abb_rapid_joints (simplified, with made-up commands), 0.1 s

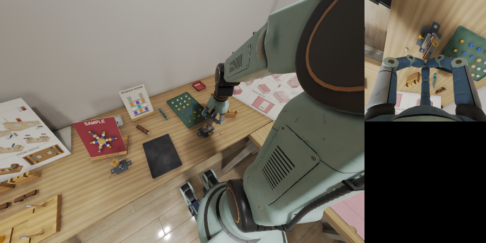R joints 24 -3 128 6 45 -26, 292 -130 109, 0 0 -100, 100 -3 0, 7, tips 0 -12 133, 10 6 132, -10 6 133. Torso joints 166. Base. Head -28 55. Camera 44 176 605, 51 -27 -82, -47 -88 0
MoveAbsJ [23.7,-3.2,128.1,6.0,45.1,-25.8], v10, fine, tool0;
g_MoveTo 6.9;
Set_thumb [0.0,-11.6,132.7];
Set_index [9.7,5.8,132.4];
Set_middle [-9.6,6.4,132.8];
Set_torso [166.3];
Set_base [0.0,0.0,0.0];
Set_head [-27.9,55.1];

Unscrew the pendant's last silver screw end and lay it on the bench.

MoveAbsJ [23.9,-3.3,128.3,6.1,44.9,-54.1], v10, fine, tool0;
g_MoveTo 0.0;
Set_thumb [0.0,-2.2,126.2];
Set_index [-3.1,-1.4,121.4];
Set_middle [2.6,-3.6,122.7];
